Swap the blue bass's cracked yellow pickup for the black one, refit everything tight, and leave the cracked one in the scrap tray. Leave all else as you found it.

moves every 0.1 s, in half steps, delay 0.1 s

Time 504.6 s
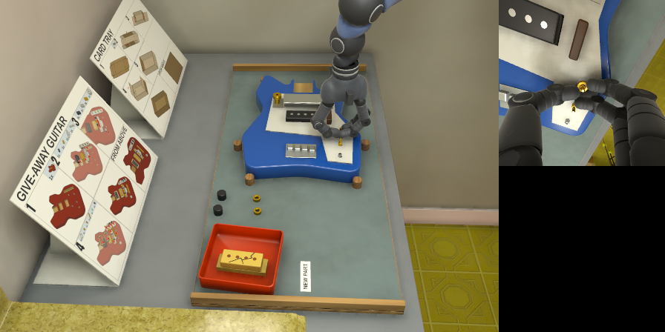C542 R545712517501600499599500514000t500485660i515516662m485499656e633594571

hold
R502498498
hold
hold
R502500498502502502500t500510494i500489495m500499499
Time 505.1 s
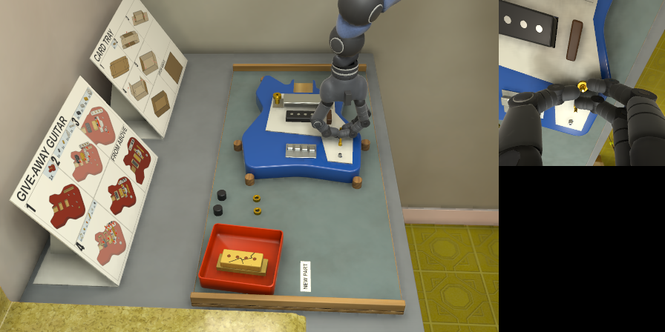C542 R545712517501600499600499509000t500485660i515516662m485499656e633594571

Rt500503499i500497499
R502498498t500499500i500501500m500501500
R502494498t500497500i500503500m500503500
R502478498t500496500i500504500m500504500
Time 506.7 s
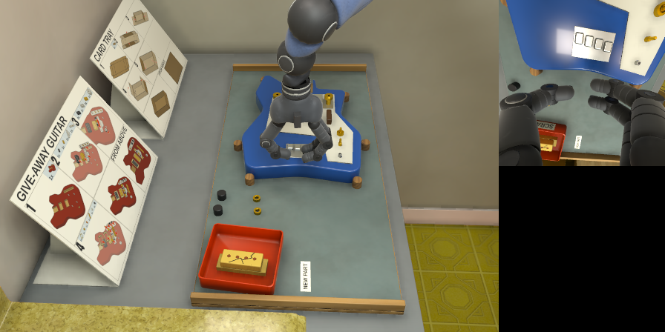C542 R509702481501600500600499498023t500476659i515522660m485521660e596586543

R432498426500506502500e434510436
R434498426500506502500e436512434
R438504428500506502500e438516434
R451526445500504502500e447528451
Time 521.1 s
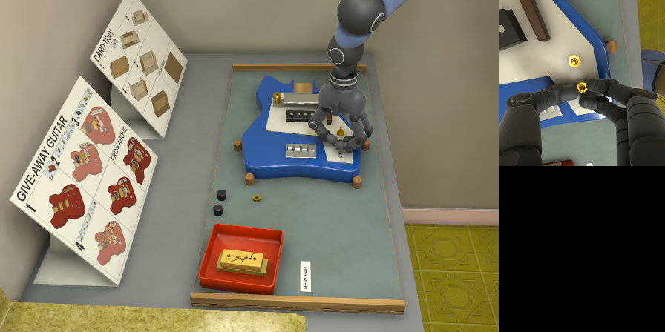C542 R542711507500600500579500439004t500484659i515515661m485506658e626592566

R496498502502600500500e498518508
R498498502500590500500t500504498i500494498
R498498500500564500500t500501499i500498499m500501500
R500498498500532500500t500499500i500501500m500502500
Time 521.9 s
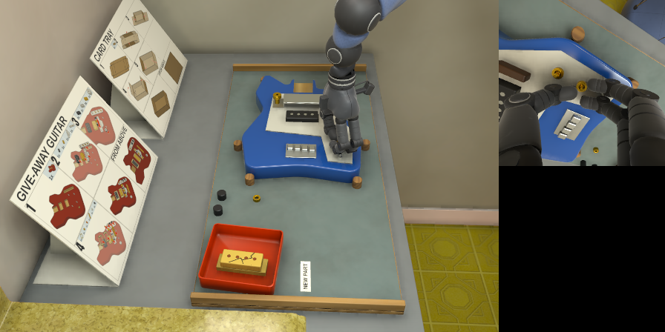C542 R541711507500600500545500411012t500480659i515519661m485510658e625594567

R506496494500404500500e502488496
R506498494498404502500i500499499m500505501
R506496494498404502500m500503501e508488498
R508496496500406500500
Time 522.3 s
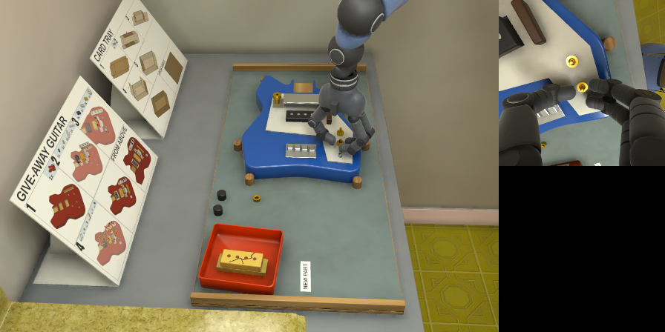C542 R543711507500600500596500472017t500479659i515519660m485518660e626591566

R508496496500406500500
R506498498500404500500e506490498
R506498500500404500500
R506496500498404500500e508488498
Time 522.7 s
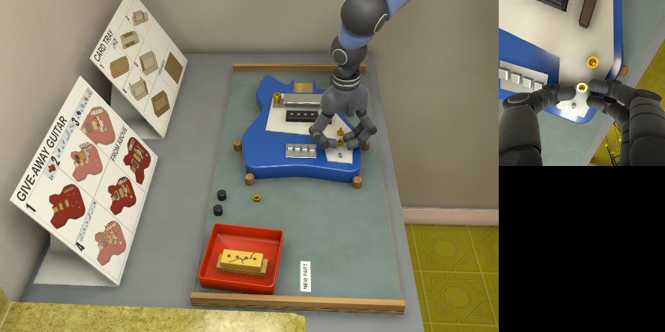C542 R544711507500600500590500543017t500479659i515519660m485519660e627588565

R506496500498414502500t500506500i500495500m500495500
R504498500500444502500
R502498498500472500500i500495500m500495500
R502496498t500499499i500495500m500495500
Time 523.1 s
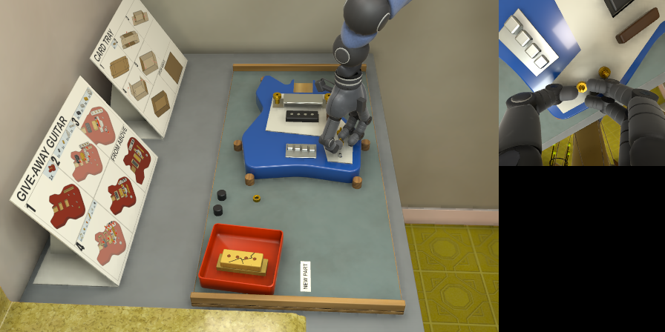C542 R544711507500600500569500572009t500483660i515516660m485514660e628586564

Ri500499500m500495500
Ri500500499m500495500
Rm500495500
R500498496500502500500t500502499i500497499m500500499
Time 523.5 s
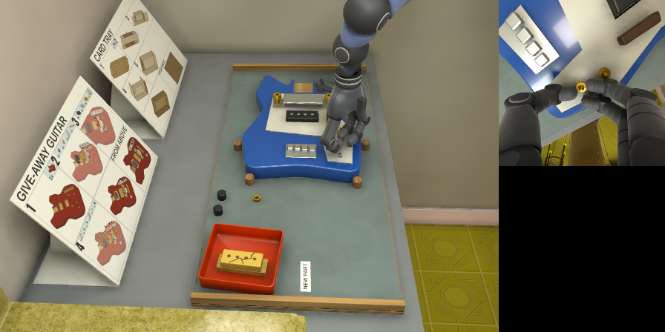C542 R545711507500600500569500572007t500482658i515515660m485508660e628586565

R500498496502510500500t500504499i500496499m500500499
R500498496502528500500t500505498i500495498m500500498e498504502
R498498496500560500500t500505498i500494498m500499499
R496498494500584500500e496516506
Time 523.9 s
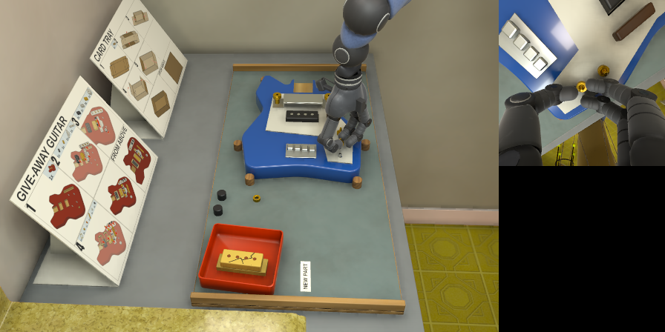C542 R544711507500600500589500546007t500483659i515515660m485508658e628587565

R496498496502594500500t500506497i500493497m500498499
R494498496502594500500e494516506
R494498498500596500500
R494498498500596500500e496518506
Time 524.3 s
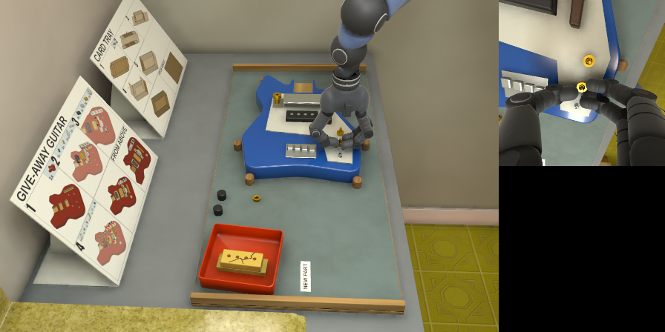C542 R543711507500600500599500485005t500483659i515515661m485507658e627590566

R496498500500596500500
R496498500502598500500
R496498502502598498500e496518506
R496498502500598500500t500506497i500491496m500499500
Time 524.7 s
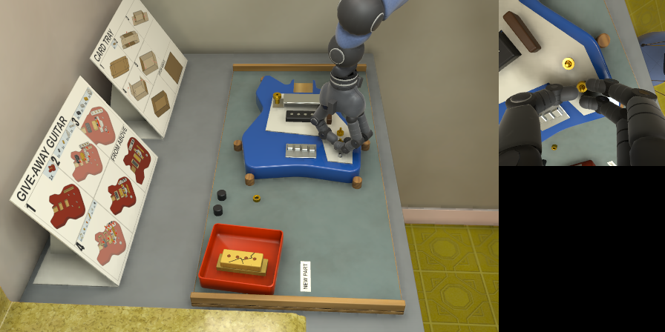C542 R542711507500600500556500417005t500483659i515515661m485507658e626593567

R498498502500586500500t500503498i500495498e502512506
R498498500500558500500t500501500i500499500m500501500
R500498498502526500500t500498500i500501500m500502500
R500498496500496500500t500497500i500503500m500504500
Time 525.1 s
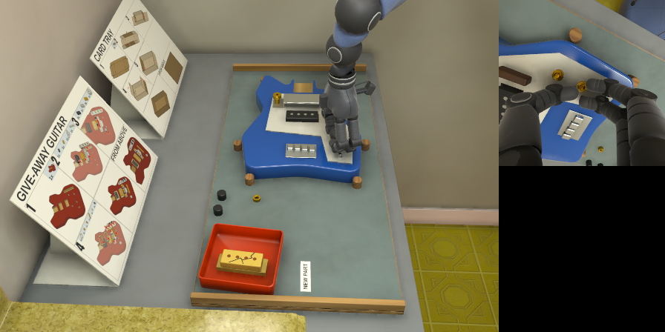C542 R542711508500600500524500403006t500483659i515516661m485507658e626594567

R500498494500464500500t500495500i500505500m500505500
R502498494500432500500t500497500i500504500m500509501
R506496494500412502500m500509502e502490496
R506496494500406502500i500500499
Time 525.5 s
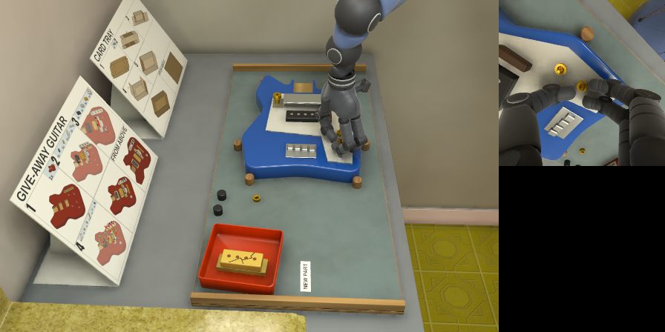C542 R542711507500600500563500423016t500479659i515520661m485515658e626593567

R506496494500404500500e502488496
R506498494500404500500m500502501
R508498496498404500500e506490498
R508498498498404500500e508488498
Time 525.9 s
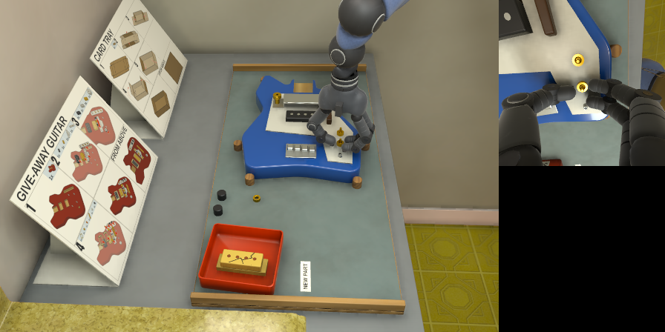C542 R543712507500600500600500493018t500479659i515519660m485518660e626590565

R506496498500404502500e508488498
R508496498500404502500
R506496500500404500500e506490498
R506498500500420500500t500506500i500495500m500495500
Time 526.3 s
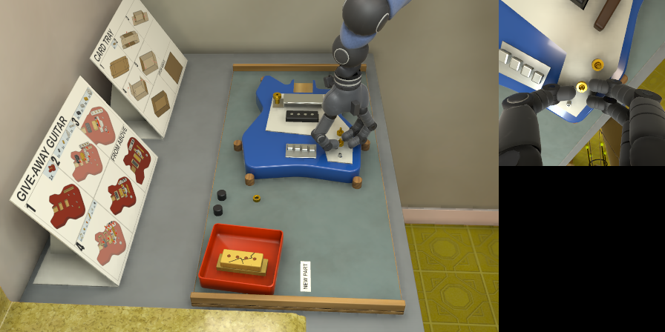C542 R544711507500600500580500560017t500479659i515519660m485519660e628587565

R504498500500450500500
R502496498500476500500i500495500m500495500
R500496498500492500500t500499500i500495500m500495500
Ri500499500m500495500
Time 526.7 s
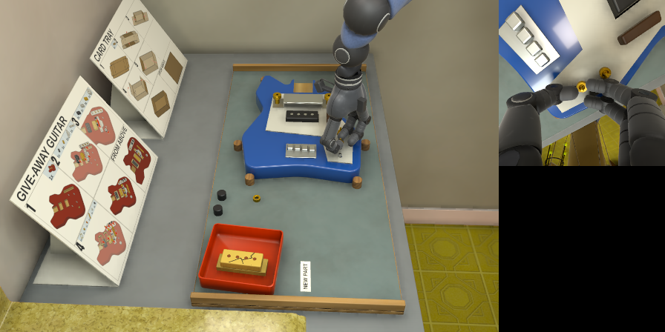C542 R545711507500600500569500573009t500483659i515515661m485513660e628586564

R502498498i500500499m500495500
Rm500495500
R500498496500504500500t500503499i500497499m500500499
R500498496500514500500t500504498i500496499m500500499
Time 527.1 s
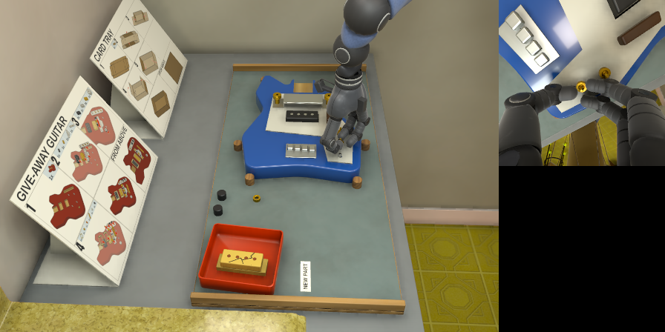C542 R545711507500600500570500572007t500482659i515515660m485508660e628586564

R500498496500534500500t500504498e498506502
R498498496500564500500t500504498i500495498m500499499
R496498496502586500500
R496498496502594500500t500505498i500494498m500498499e494516504
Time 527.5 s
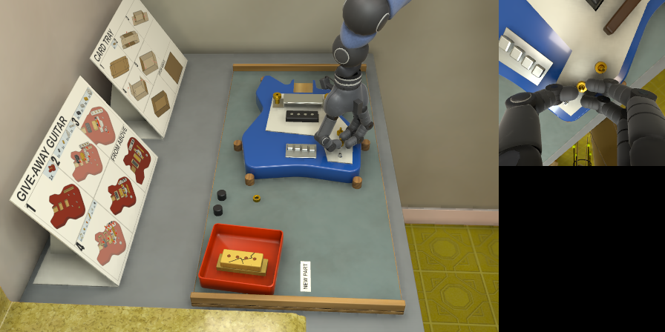C542 R544711507500600500594500535006t500483658i515515660m485508659e627588565

R494498496500596500500i500493497
R494498498500596500500t500506497m500498499
R496498498500596498500i500492496m500498499e494516506
R496498500500596498500t500506497
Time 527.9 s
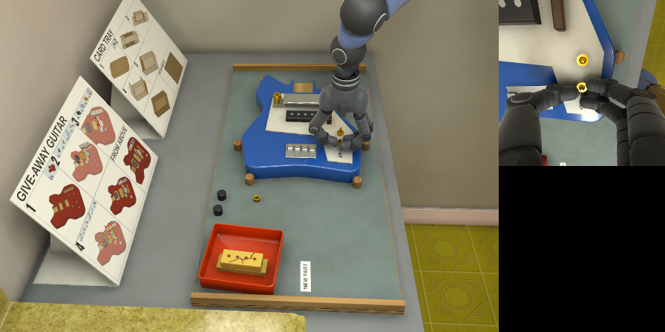C542 R542711507500600500590500456005t500484659i515515661m485506658e626591566

R496498500502598500500
R496498502502600500500e498518506
R496498502502598500500
R498498502500580500500t500503499i500496498
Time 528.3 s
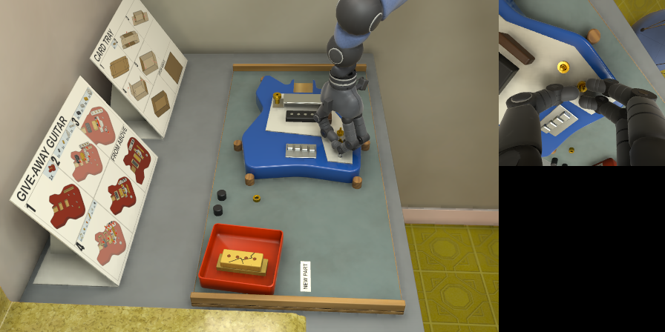C542 R542711508500600500545500411004t500484659i515515661m485506658e626594567

R500498500500550500500t500499500i500499500
Rt500498500i500501500m500502500
R500498496500492500500t500496500i500503500m500504500e498498498
R502498494500458500500t500495500i500505500m500505500e500492496
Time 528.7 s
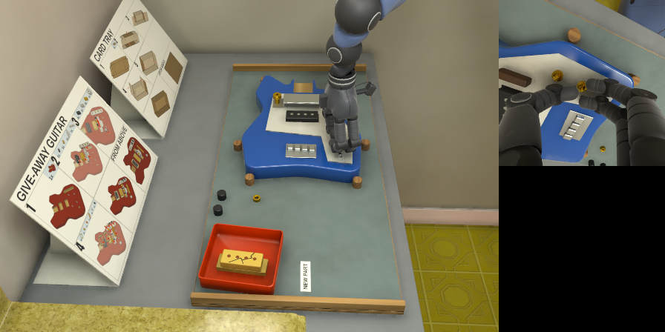C542 R541712508500600500531500405009t500481659i515517661m485508657e626595567

R502498494500426500500i500506500m500510501
R504496494500408500500t500499500i500502500m500509502e502490498
R506496494500404502500i500500499m500508502
R508498492498406502500e506490498
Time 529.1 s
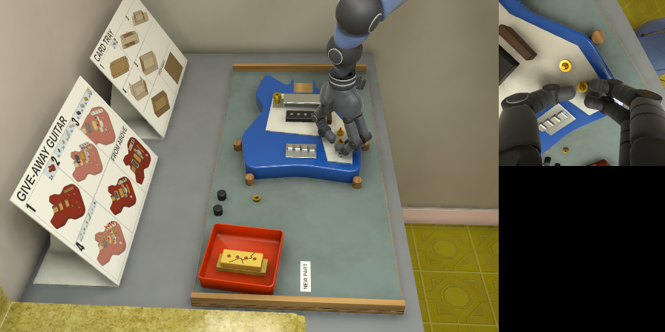C542 R542711507500600500579500438017t500479659i515520661m485517659e626592566

R508498494498404500500e504486496
R506496496500406500500e504488496
R506496498500404502500
R508498500500404500500e506490498
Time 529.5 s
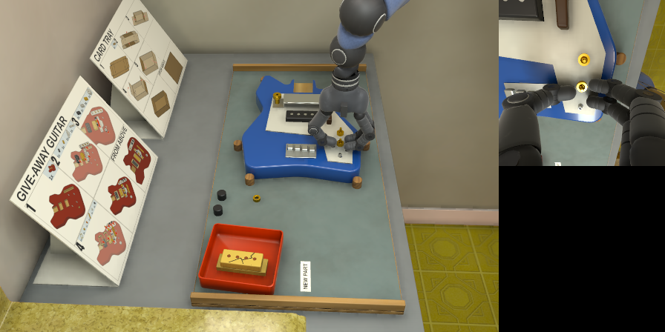C542 R544712507500600500599500515017t500479659i515519660m485519659e627589565

R508496500500404500500e504486496
R506496498500404500500t500502500i500499500e506488498
R504498500498424500500t500506500i500495500m500496501
R502498500500456500500
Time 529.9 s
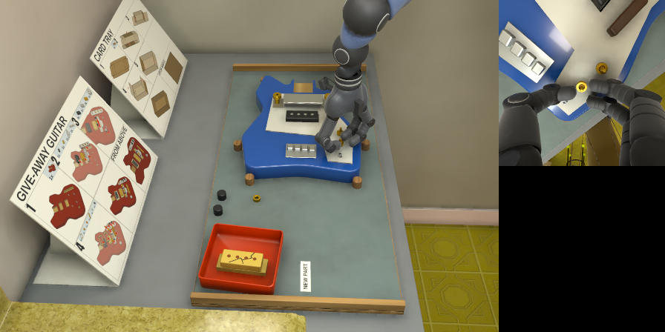C542 R545712507500600500572500569013t500482659i515517660m485517660e628586564

R502496500500482502500t500505500i500495500m500495500
Rt500499499i500495500m500495500
R502498498500500500500i500499500m500495500
Rt500499499m500495500
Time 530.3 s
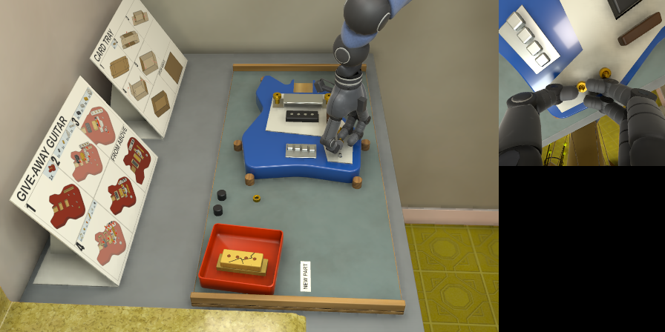C542 R545711507499600500569500573009t500482659i515514660m485512660e628586565

Ri500501500m500495500
R500496496500506500500t500502499i500498499m500500499
R500496496500516500500t500504498i500497498m500500498
R500498496500540500500i500496499m500500499e498506502
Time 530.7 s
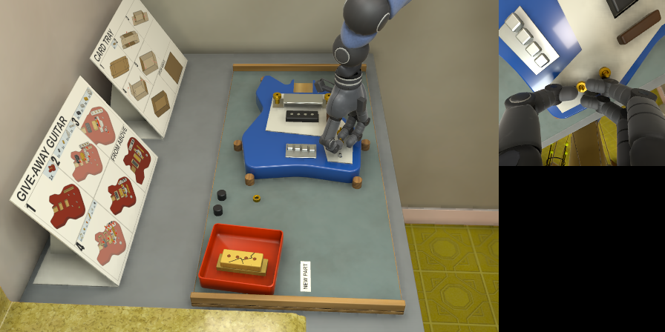C542 R544711507500600500573500569007t500483658i515515660m485509659e628586565

R498498496502570500500t500502499i500497499
R496498496502590500500t500503499i500496499
R496498496500594500500t500503498i500496498e496518506
R496498496500596500500t500504498i500495498m500499499
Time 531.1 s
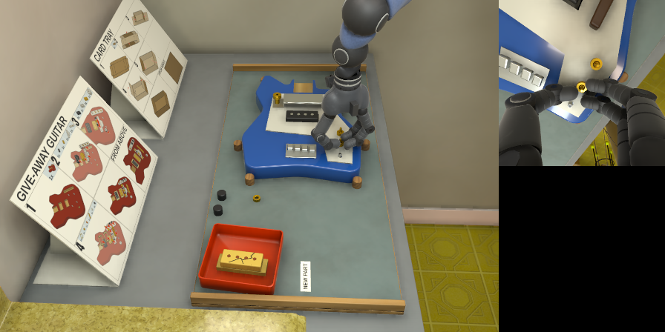C542 R543711507499600500600501506007t500483658i515514661m485509659e627588565

R494498498502596498500t500505497i500495497
R494498498500596498500i500494497m500498499e494518506
R496498500500596500500t500506497
R496498500502598500500i500492497m500498499e500518508
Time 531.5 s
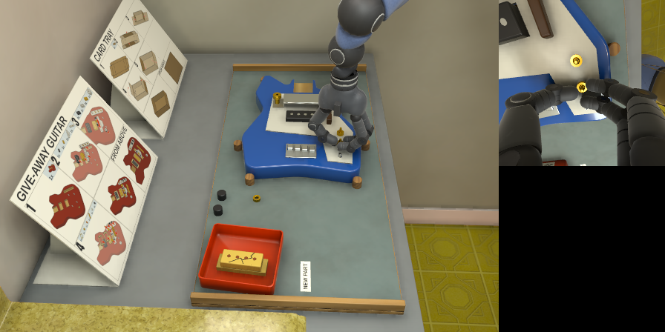C542 R542711507500600500584500446006t500483658i515515660m485507658e626592566

R496498502502600500500t500506497
R498498502502598500500t500505498i500493498e500518508
R498498502500574500500t500502499i500497499
R500498500500546500500t500499500i500501500m500501501
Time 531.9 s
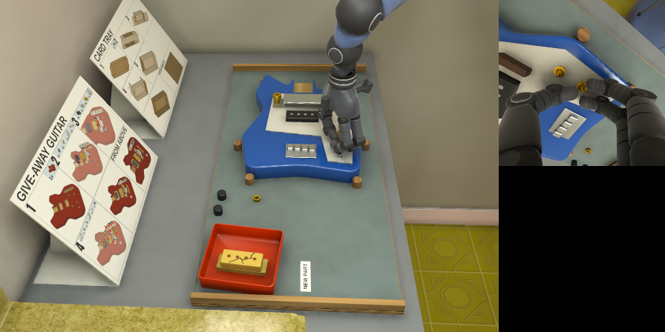C542 R542711508500600500531500405005t500483659i515515661m485506658e626595567

R500498498500512500500t500498500i500502500m500503501
R500498496500484500500t500496500i500504500m500504501
R502498494500450500500t500495500i500505500m500505500e498492496
R504498492500422500500t500497499m500507500
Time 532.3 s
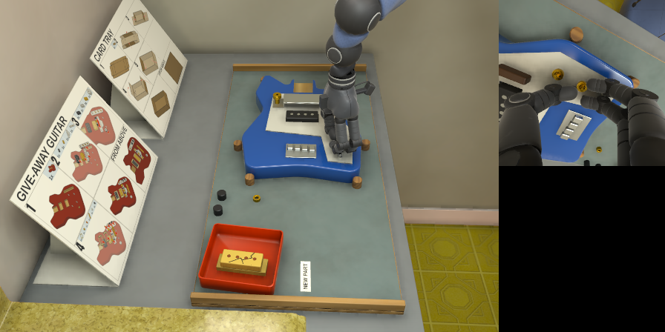C542 R542712508500600500540500408012t500480659i515518661m485510658e626594567

R504496492500408502500t500499500i500501500m500508501e502488496
R506496494500404502500i500500499e504488496
R506496494500404500500t500501500m500504501
R508498496500404500500t500501500e506490498
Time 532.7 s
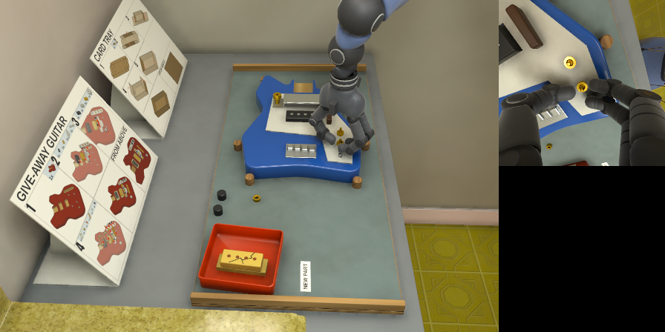C542 R543712507500600501594500465017t500479658i515519660m485518659e626591566

R508498498498406500500m500502501e508488498
R508496498498406500500e508490498
R506496498500406500500e506492500
R506496498500404502500
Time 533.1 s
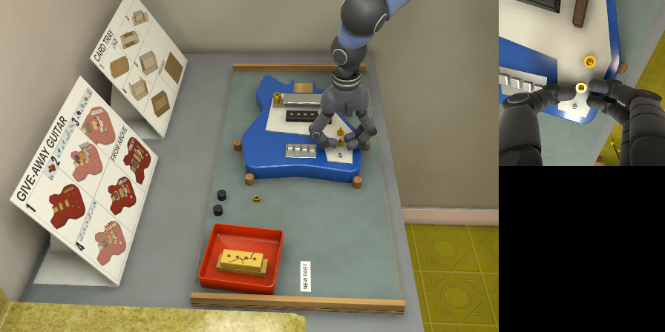C542 R544712507500600500596500527017t500480658i515519660m485519660e627588565

R506496500500406502500t500503500i500498500m500498500e508490498
R506498500500432500500t500505500i500495500m500495500
R504498500500462500500
R500496498500484500500t500499500i500495500m500495500
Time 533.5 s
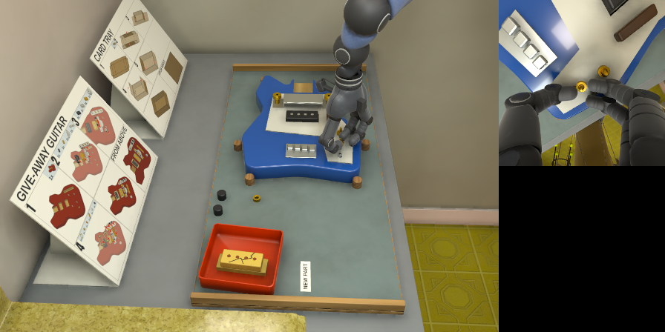C542 R545712507499600500570500571011t500482659i515516660m485515660e628586564

Ri500495500m500495500
Ri500500499m500495500
Ri500501500m500495500
Rt500501500i500499500m500500499
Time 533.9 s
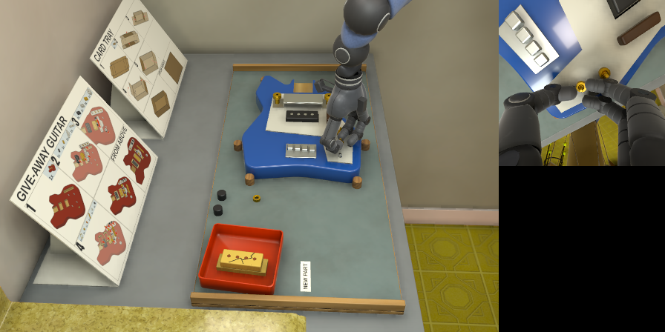C542 R545711507500600500569500572009t500481659i515515660m485509660e628586564

R500498498500502500500t500503499i500497499m500499499
R500498498500510500500t500506497i500494498m500498498
R500498496500526500500t500506497i500493497m500496498
R498498494500556500500i500494498m500498499e496510504
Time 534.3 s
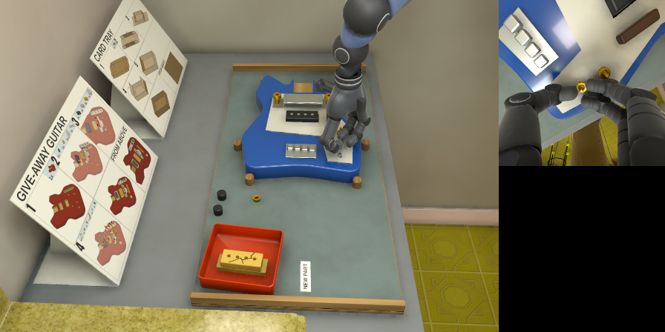C542 R544712507500600500579500561006t500483658i515515661m485507658e628587565

R498498494502582500500t500505498m500499500
R496498494502592500500t500505497i500493497m500499500
R496498496500594500500t500506497e496518506
R496498496500596500500
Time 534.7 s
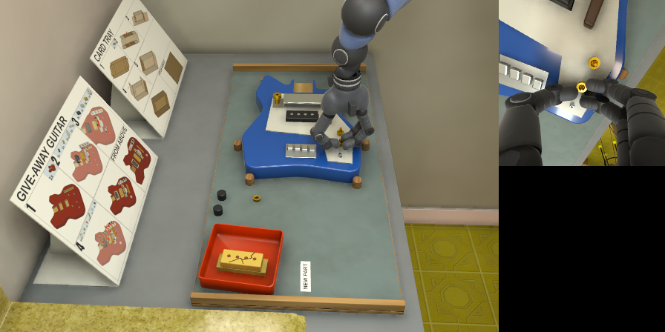C542 R543711507500600500600500505006t500483659i515515661m485507658e627589565

R496498498500594500500t500507497i500492497m500498500
R494498500500596500500e498518506
R496498500500598498500
R496498500502600498500
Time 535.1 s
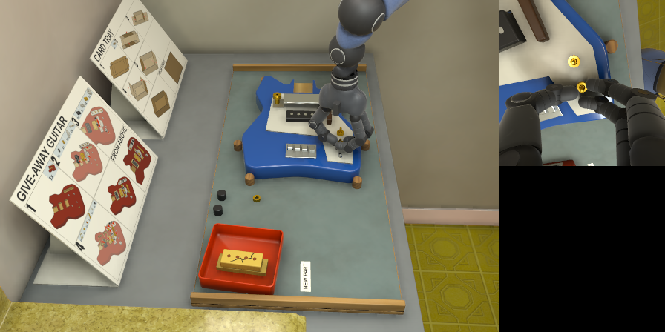C542 R542711507500600500578500438004t500483659i515515661m485505658e626592566

R496500502502600500500e498518508
R498500502502588500500t500504498i500494498
R498500500500560500500t500501500i500499500
R500500498500530500500t500499500i500501500m500501500
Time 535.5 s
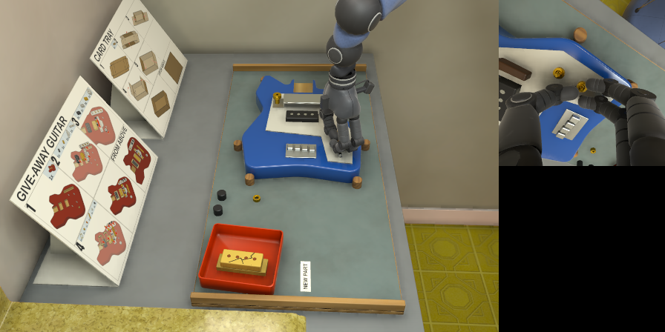C542 R542711508501600500527500404004t500483659i515515662m485505658e626595568

R500500496500500500500t500497500i500503500m500503500
R500498496500468500500t500495500i500504500m500505500
R502496494500434502500t500494500i500506500m500509501e502490496
R504496492500412502500t500498499i500503499m500511501
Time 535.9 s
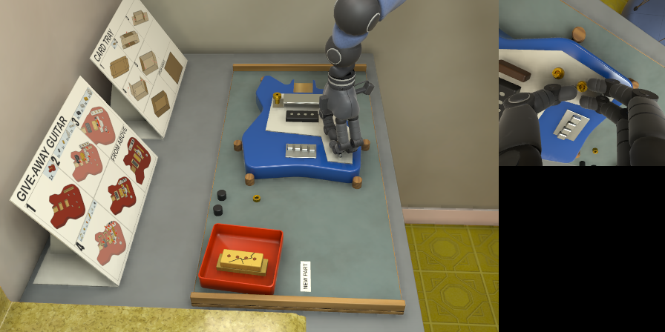C542 R542712507500600500555500416015t500478659i515519662m485511658e626594567

R506496492500404500500i500501499m500510502e502488496
R508498494500406500500e504488496
R506498496498406500500t500501500e506488498
R508496496498404500500
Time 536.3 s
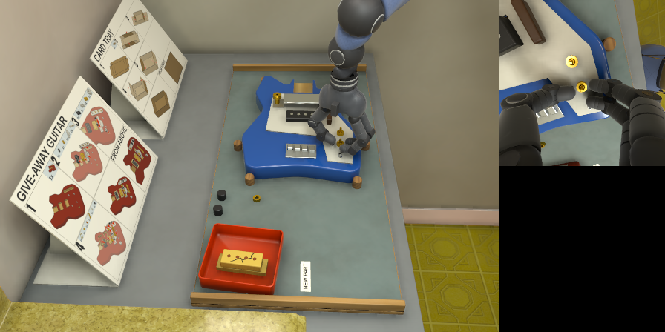C542 R543712507500600500594500465018t500479658i515520661m485519660e626591566

R506496496500404502500
R506496498500404502500e508488498
R508496500500406500500i500499499
R508496500500406500500e508488498
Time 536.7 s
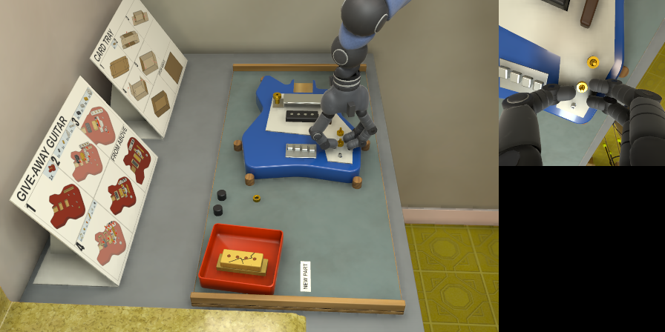C542 R544711507500600500593500536018t500479658i515520661m485519660e627588565

R506498500498416500500t500505500i500494499m500495500e506492498
R504498500500446500500i500495500
R502496500500474500500i500495500m500495500
Rt500499500i500495500m500495500
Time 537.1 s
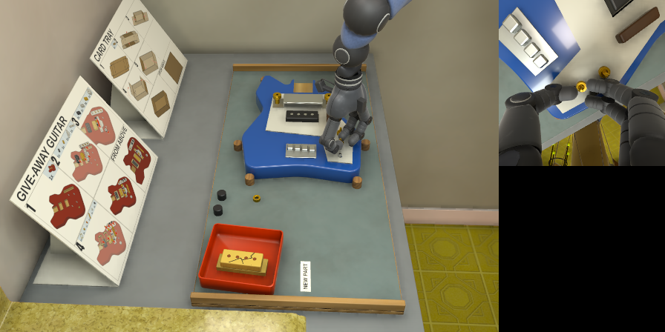C542 R545711507500600500569500573010t500482659i515514660m485514660e628586564

R500498498i500495500m500495500
Ri500500499m500495500
R500498496m500495500
R500498496500504500500t500503499i500498499m500500499
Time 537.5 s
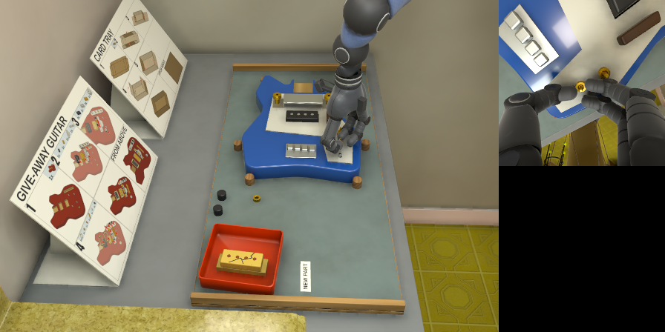C542 R545712507500600500569500572008t500481659i515514660m485509660e628586564

R500498496500512500500t500505498i500496499m500499499
R500498496500530500500t500507497i500493498m500498498
R498498496502562500500e498512506
R496498494502586500500t500506497i500492497m500497499
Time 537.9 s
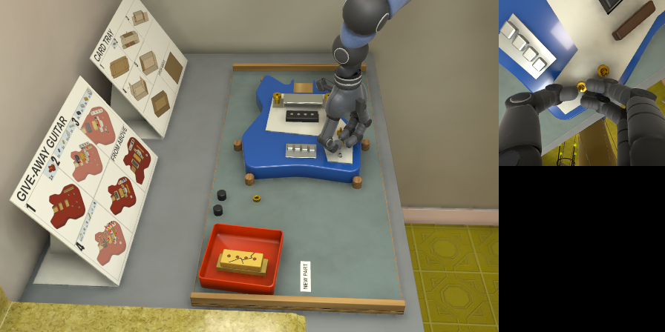C542 R544711507500600500589500545005t500483659i515514661m485507658e628587565

R496498496502594500500m500498499e496518506
R494498496500596500500t500506497
R494498498500594500500e496518506
R496498498500596500500
